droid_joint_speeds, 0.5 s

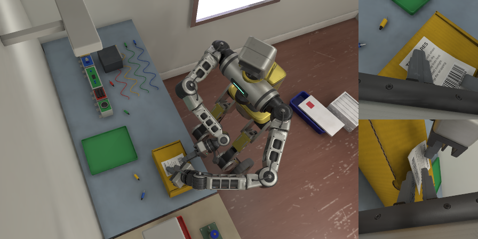R joints 97 -15 -114 89 -139 98 33, 484 91 104, 88 -20 -43, 42 -10 90, 13. L joints 75 38 -77 76 -65 53 -51, 573 82 96, 20 -74 -64, -97 -26 0, 0. Torso joints 337. Base. Camera 921 477 1575, -33 -35 -88, -80 60 6

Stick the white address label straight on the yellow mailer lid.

[0.06, -0.02, 0.10, 0.19, 0.08, 0.19, 0.06, 0.88, 0.00, 0.00, 0.00, 0.00, 0.00, 0.00, 0.00, 1.00, 0.000, 0.000, 0.000, 0.000]
